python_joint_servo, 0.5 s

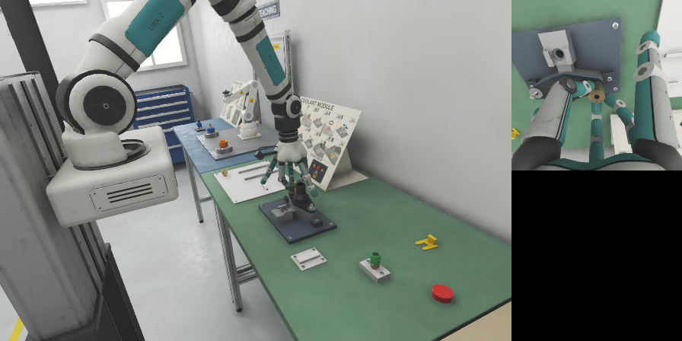R joints -20 43 110 0 27 -11, 519 167 80, 0 0 -100, 86 52 0, 22, tips 0 -20 147, 94 -30 144, 11 16 147, -11 15 147, -100 -32 140. Torso joints 831. Base. Camera 161 -628 515, 27 88 -40, 94 -33 -11
arm.servo_j([-0.348, 0.744, 1.925, 0.001, 0.469, -0.198])
arm.gripper.move(0.022)
arm.move_thumb(0.000, -0.020, 0.147)
arm.move_index(0.094, -0.030, 0.144)
arm.move_middle(0.011, 0.016, 0.147)
arm.move_ring(-0.011, 0.015, 0.147)
arm.move_little(-0.100, -0.032, 0.140)
torso.move(0.831)
base.move(0.000, 0.000, 0.000)

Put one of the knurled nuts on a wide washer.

arm.servo_j([-0.347, 0.746, 1.926, 0.002, 0.467, -0.199])
arm.gripper.move(0.033)
arm.move_thumb(0.000, -0.026, 0.147)
arm.move_index(0.099, -0.033, 0.140)
arm.move_middle(0.015, 0.021, 0.147)
arm.move_ring(-0.015, 0.021, 0.147)
arm.move_little(-0.103, -0.033, 0.138)
